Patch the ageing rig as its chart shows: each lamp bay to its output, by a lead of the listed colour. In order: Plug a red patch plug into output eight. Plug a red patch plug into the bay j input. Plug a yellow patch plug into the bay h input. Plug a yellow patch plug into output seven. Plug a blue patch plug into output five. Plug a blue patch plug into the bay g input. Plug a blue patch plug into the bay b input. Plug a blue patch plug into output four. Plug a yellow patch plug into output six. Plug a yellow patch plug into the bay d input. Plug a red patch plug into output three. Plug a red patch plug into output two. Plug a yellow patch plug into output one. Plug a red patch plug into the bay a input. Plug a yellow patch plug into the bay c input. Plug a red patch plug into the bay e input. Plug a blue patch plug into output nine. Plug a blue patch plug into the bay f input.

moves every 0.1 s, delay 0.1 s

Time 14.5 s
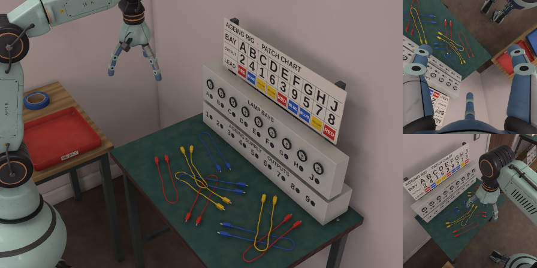C539 R458704571500600500426500567142t500418647i571541647m429541647e380660535

hold
R500496500
R500488500e500489500
R500480500e499478499
R502477502501500499500e498472498
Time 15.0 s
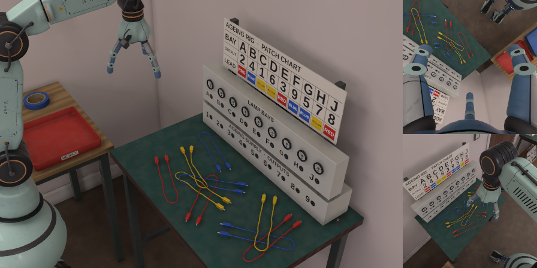C539 R457700570500600500426500567142t500418647i571541647m429541647e380659535

R502483502500500500500e499475499
R500489500e499481499
R499497499
hold
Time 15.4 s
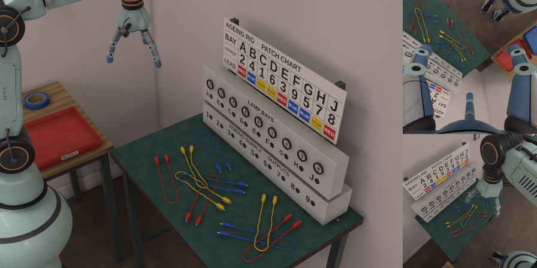C539 R458693571501600500426501567142t500418647i571541647m429541647e380648535

hold
R498498498500500500500
hold
hold
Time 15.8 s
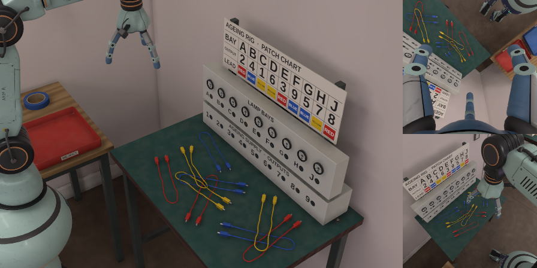C539 R457693570500600500426500567142t500418647i571541647m429541647e380648535

B503496497
B506491492
B510484486
B514478482
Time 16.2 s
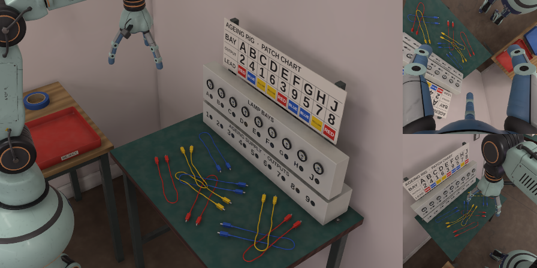C539 R461693569501600500427501568142t500418647i571541647m429541647e382648534

B517474478
B519470474
B521467471
B523465470
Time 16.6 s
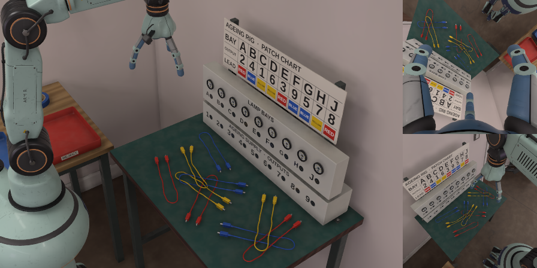C539 R478693560500600500432501573142t500418647i571541647m429541647e395648531

B523464470
B522465471
B520467472
B519470474
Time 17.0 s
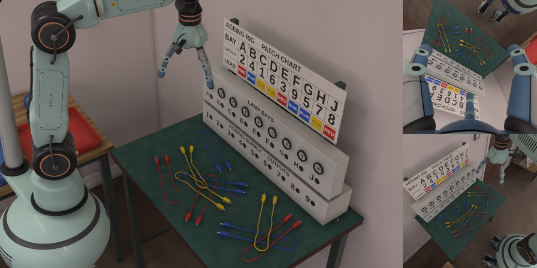C539 R499694546500600500439500579142t500418647i571541647m429541647e413648525

R499499500 B517474477
B514480482
B510485487
B506491492
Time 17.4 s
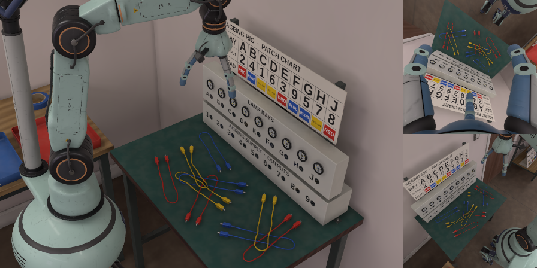C539 R513694535500600500444500583142t500418647i571541647m429541647e427648520

hold
hold
hold
hold
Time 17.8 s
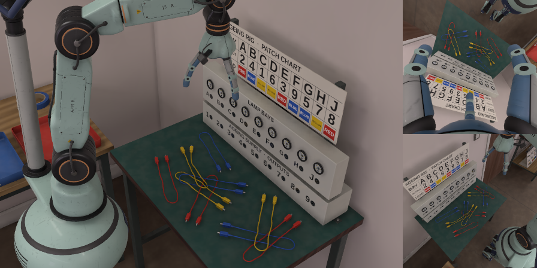C539 R514693534500600500445500583142t500418647i571541647m429541647e430648519

hold
R504509500498508496500t500507500i494497500m506497500
R507519500496517492500t500512500i490494500m510494500
R510529500496522490500t500511500i490494500m510494500
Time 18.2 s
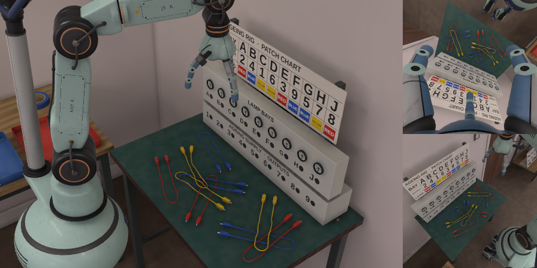C539 R515696534504600497452504588138t500423647i567539647m433539647e429648519

R514538500496525489500t500509499i491495499m509495499
R518548500497528488500t500506500i491495500m509495500
R521554500498529486500t500505500i490495500m510495500
R522557499500527486500t500505500i490494500m510494500
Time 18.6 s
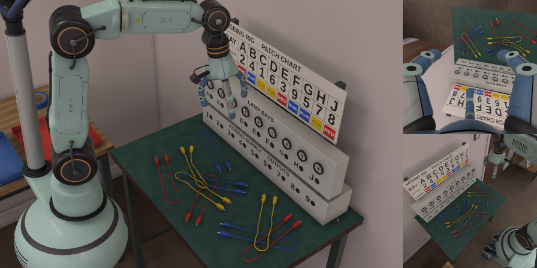C539 R522714534518598487491514599111t500435647i554531647m446532647e427648519

R523559499502526487500t500507500i490494500m510494500
R523560498504525487500t500508500i490494500m510494500
R524560499505523487500t500508500i490494500m510494500
R523559499507522488500t500508500i490494500m510494500
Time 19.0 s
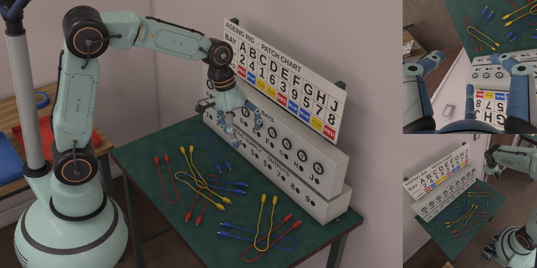C539 R533740533530593481531509595087t500443647i542524647m458524647e434649521

R523560499510521489500t500509500i490494500m510494500
R524560498513521490500t500508500i489494500m511494500
R525560498515521490500t500511500i489494500m511494500
R524560498517521491500t500512500i489494500m511494500
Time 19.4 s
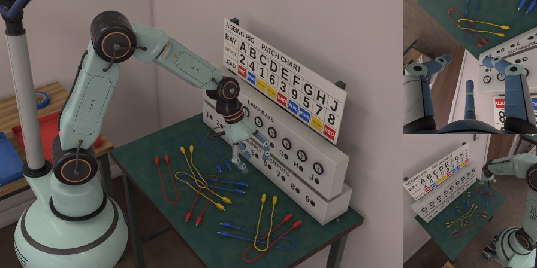C539 R543766532538591484560488579060t500454647i530517647m470517647e449654525

R524559499519521492500t500512500i490494500m510494500
R524558499522522494500t500513500i495497500m505497500
R524557498523522495500t500513500i496498500m504497500
R524554498525521495500t500507500i498499499m502499499
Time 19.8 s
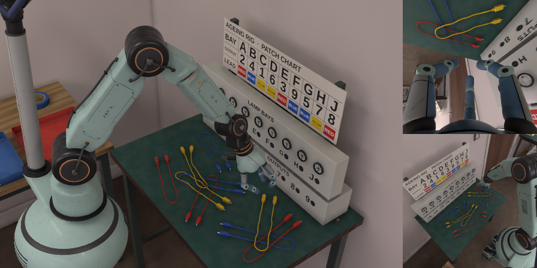C539 R553792533544590498579462548034t500470647i520511647m480512647e469665526

R523550499526520496500t500507497i487493494m513493494
R522546499527519499500t500504500i499499500m501500500
R520543500527518500500t500508497i492495496m508495496
R518537501527517501500t500515494i485491491m515491491
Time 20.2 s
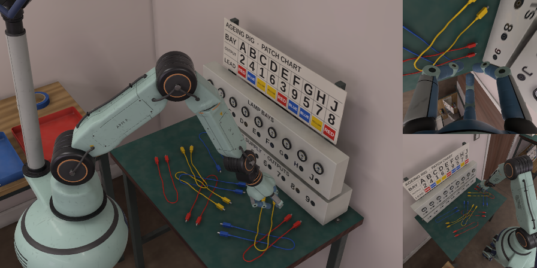C539 R563813534549585517586449505019t500479646i514508645m487508645e487681523

R516531502525515501500t500499501i505503502m495502502
R515525503520511501500i510506505
R513520504514507501500
R508513503508504500500
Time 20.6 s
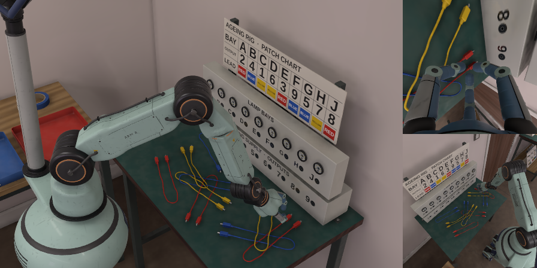C539 R569826536553578534585455472020t500481646i515509646m485508646e497697517

R503504501503501499500
hold
hold
R504512505
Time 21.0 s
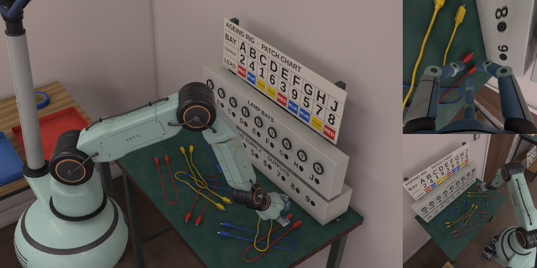C539 R571828536554576537584456468025t500479647i517510646m482510647e499701516

R509522511500499500500
R512521512
R512514509
R508510506
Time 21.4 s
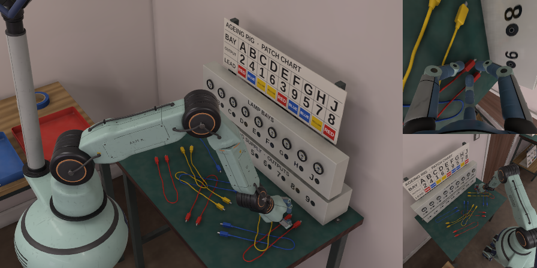C539 R575835540553576537584456469025t500479647i517510646m482510647e502708518

R504508503
R503508501
R503508501t500499503i496498500m505498500
hold
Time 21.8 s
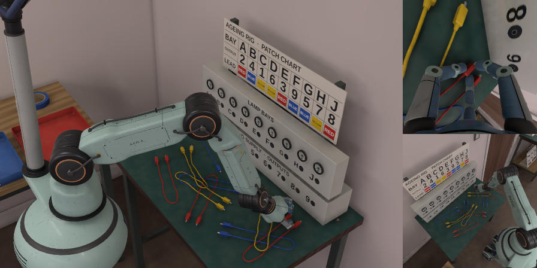C539 R575837541553576538584456468021t500485644i517510646m482510647e503711519

Rt500499503i496497500
Rt500493503i496497500m499499500
Ri496497500
Ri495498500
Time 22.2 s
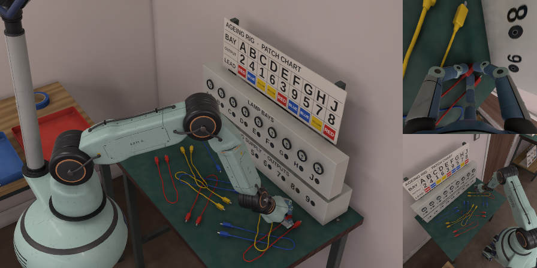C539 R576837542553576538584456468013t500488644i512507647m485510647e503712519

Rt500495502i499500499m501498499
Rt500499501i494497496m506496497
Rt500500501i493496496m508495497
hold
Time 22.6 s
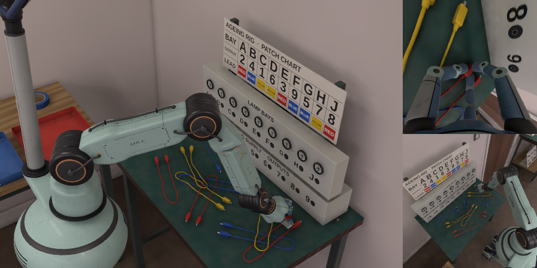C539 R576837542554576538584456468013t500487643i512506646m486509646e503712519

Rm506496497
Rt500500501i492496496m507495496
Rt500501500i490496495m508494495
Rt500502500i489495495m509494495
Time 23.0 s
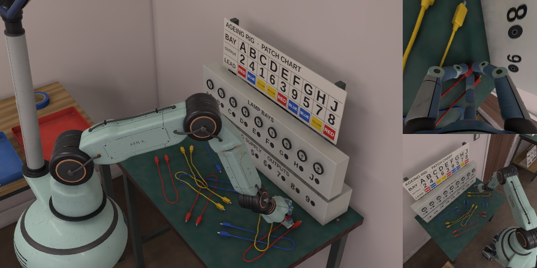C539 R576837542554575538584456468012t500488643i512506646m487508646e504712519

R502503500t500503499i489494494
R501500499
R498496498
R494492495i493497497m508493495
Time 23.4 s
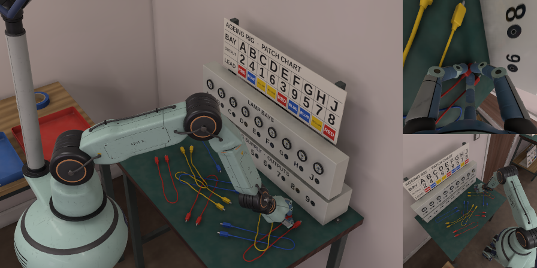C539 R576837541554576538584456468009t500487644i508504644m488508646e503711519

R491488494i499501500m506494496
R491487494t500502499i506504504m502495498
R495491496t500503499m503494498
Ri498499499
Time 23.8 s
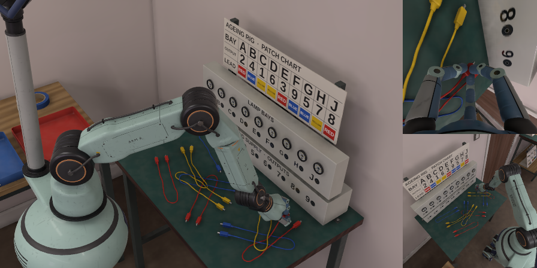C539 R573832539554576537584456468009t500486644i508504645m488508646e501706518

Rt500501500i498499499m500496499
hold
R498498499t500503498i498499499m502495498
R494487496501502500500t500506497i495497497m506493496
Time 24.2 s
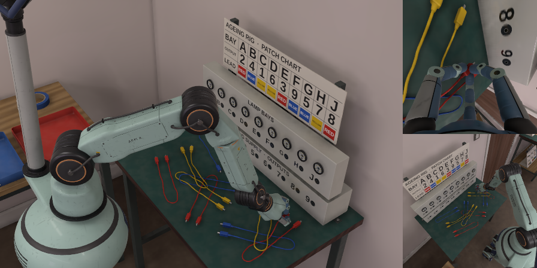C539 R573832539553576537584456468009t500485645i507504644m487507646e501705518

R489475495504504499500t500507497m507493496
R487468502508506497500i496498498
R490468512511508496500t500509496i496498498m509492495
R498487525512509496500t500510495i494496497m511490493
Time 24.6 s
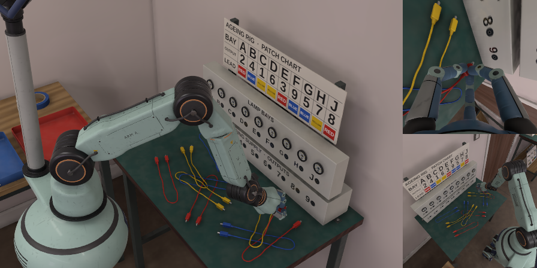C539 R568820539559571539580457459005t500486645i503502642m487507646e497697517

R507507534512508495500t500512493i493495495m514489491
R516517531510506496500t500514493i491494494m515487490
R522515523506504497500t500512493i494496495m513489491
R521509517t500513493i492495495m515487490
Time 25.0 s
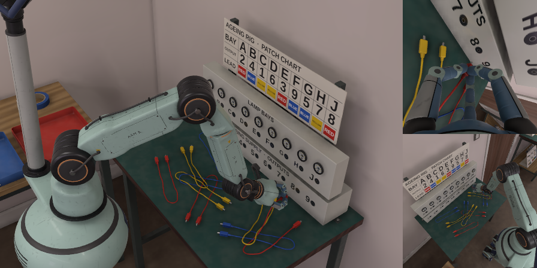C539 R573822552567561543572460444004t500487644i502501642m488507646e499701524

R517503512t500515491i491494493m517486488
R510500507t500514492i493495494m515487489
Rt500511494i496497497m511488492
Ri497497497
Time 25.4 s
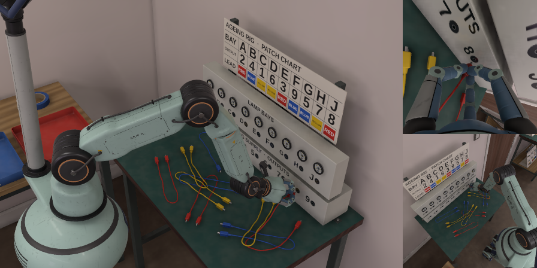C539 R579823556568560543571460443003t500487644i502501642m488507646e501706527

Ri497497498
R500501500501500499500
R499502500504500495500
R499502501506499492500
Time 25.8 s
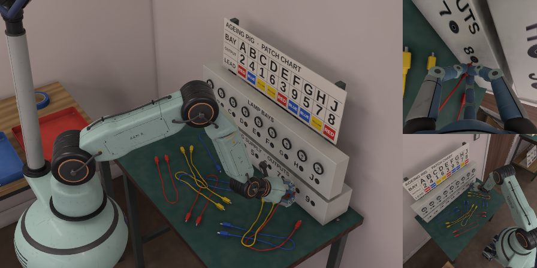C539 R579823556569558544571459442004t500487644i503501642m488507646e501706527

R500501501504500494500t500512493i496496497m512487491
R502500501502500497500i498497498m510487492
R503500502
R503500502
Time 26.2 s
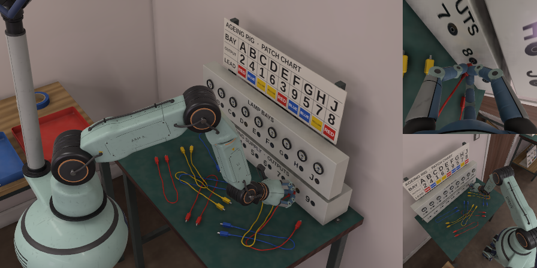C539 R580824557573550547568457440004t500487644i503501642m488507646e502710526

R503500503
R504500503
R505500503
R506500504t500514492i497496498m513486491
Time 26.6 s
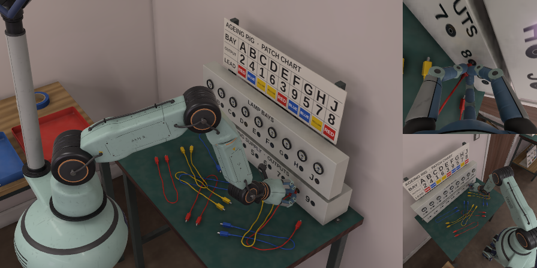C539 R581824558573550547568457440004t500487644i503501642m488507646e502711527

R506501504t500516491i495495497m515485489
R506501504t500517490i493494496m517484487
R506501505
R506501505t500518489i494495496
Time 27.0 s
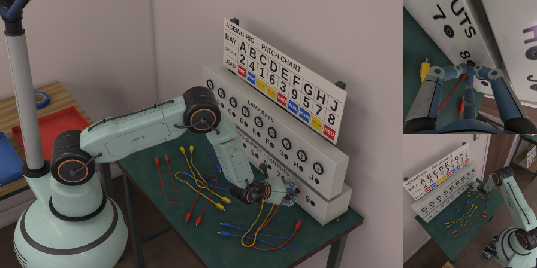C539 R582824558573550547568457440003t500487644i502500641m487506646e502711527

R507501505i495495497
R508502505
hold
Rt500513493i488494491m521489486
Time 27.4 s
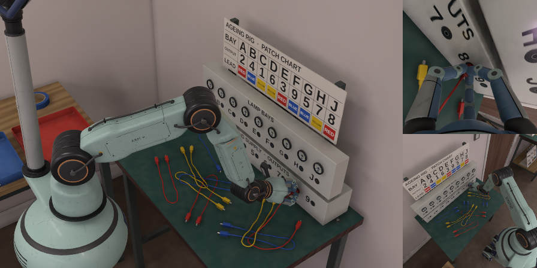C539 R583823559573550547568457440003t500487644i502500642m487506646e502712527

R501502501
R497502499
R499502499
R501501501
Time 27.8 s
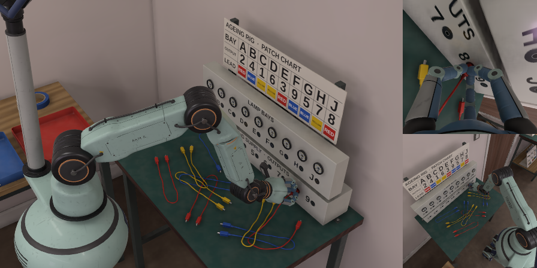C539 R582823559573550547568457440003t500487644i502500642m489508645e502711527

hold
Rm519486487
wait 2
Rt500507497i494497496m510493494
Rt500501500i499500500m501500500
Rt500498500i502501500m498501500
Rt500498500m498501500
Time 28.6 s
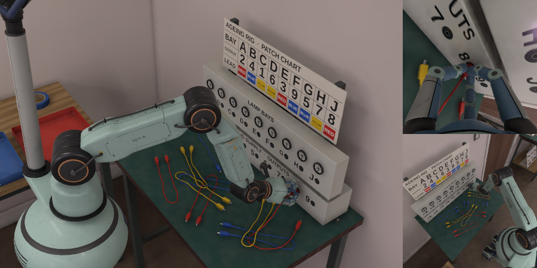C539 R582823559573550547568457440004t500486645i502500642m488509646e502712527

Ri502501500
hold
R500500499
R498500498
hold
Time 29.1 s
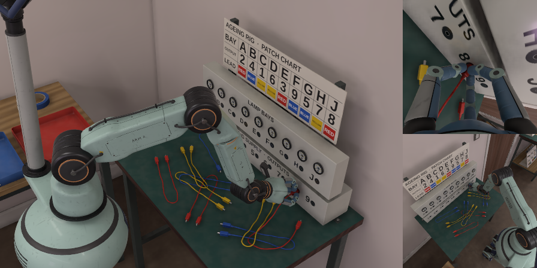C539 R583824559573550547568457440008t500485645i504501642m486509646e503712527

R499500499
hold
hold
Rt500500499
R494497496t500498499i502501500m499501500
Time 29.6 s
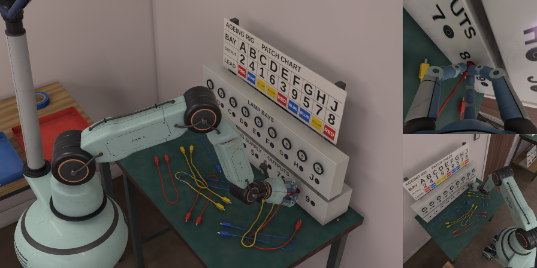C539 R582824558573550547568457440008t500484645i504502642m486509646e502711527

R484492489
R479488482500498501500i504502501
R480489477501494504500t500499501i509505503m498500500
R487492472502491506500t500498502i510506503
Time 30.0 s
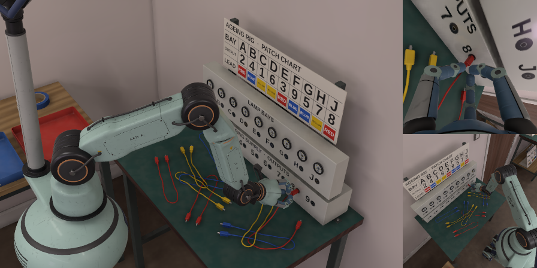C539 R575820553571551548570458442013t500482644i507503642m485510646e501707524

R494495467501490506500t500498502i508506503m498500500
R499498463500489506500m498501501
R503500462498489505500t500499501i503502502
R507504462496488504500
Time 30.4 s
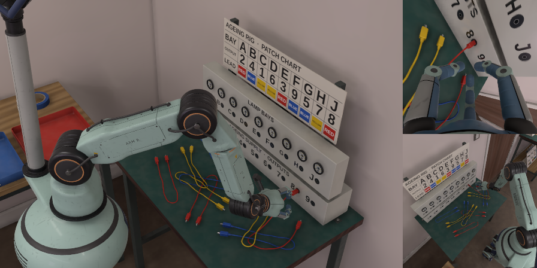C539 R572818539558556559581465453023t500480646i516509646m483510646e500703511

R510506465494488503500
R512509471492487503500
R514513478491486503500
R514516489491487502500
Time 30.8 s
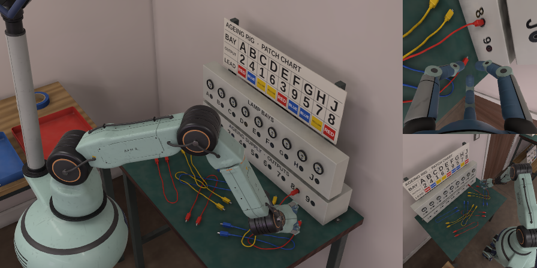C539 R576822525544564563590466473025t500480647i517510647m482510647e501707499

R513519502491489501500
R509516509493492500500
hold
hold
